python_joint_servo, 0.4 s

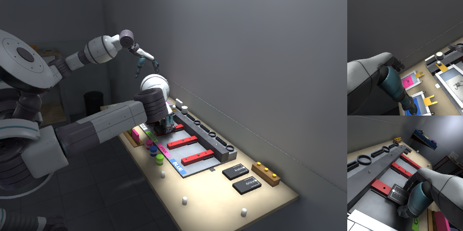R joints 134 -2 -106 69 91 -113 156, 780 108 917, 0 0 -100, -1 -100 0, 57, tips 21 20 153, 30 97 154, 6 97 154. L joints 126 63 -68 91 74 -81 27, 823 433 1123, 0 0 -100, -100 0 0, 119, tips 22 14 152, 30 -130 154, 6 -130 154. Torso joints 336. Base. Camera 189 -933 1616, 47 75 -46, 86 -51 4
right.servo_j([2.332, -0.027, -1.846, 1.200, 1.595, -1.978, 2.729])
right.gripper.move(0.057)
right.move_thumb(0.021, 0.020, 0.153)
right.move_index(0.030, 0.097, 0.154)
right.move_middle(0.006, 0.097, 0.154)
left.servo_j([2.197, 1.093, -1.187, 1.595, 1.298, -1.413, 0.470])
left.gripper.move(0.119)
left.move_thumb(0.022, 0.014, 0.152)
left.move_index(0.030, -0.130, 0.154)
left.move_middle(0.006, -0.130, 0.154)
torso.move(0.336)
base.move(0.000, 0.000, 0.000)

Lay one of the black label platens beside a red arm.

right.servo_j([2.372, -0.009, -1.866, 1.216, 1.630, -1.971, 2.716])
right.gripper.move(0.072)
right.move_thumb(0.021, 0.011, 0.153)
right.move_index(0.030, 0.104, 0.154)
right.move_middle(0.006, 0.105, 0.154)
left.servo_j([2.194, 1.094, -1.188, 1.597, 1.297, -1.410, 0.471])
torso.move(0.338)
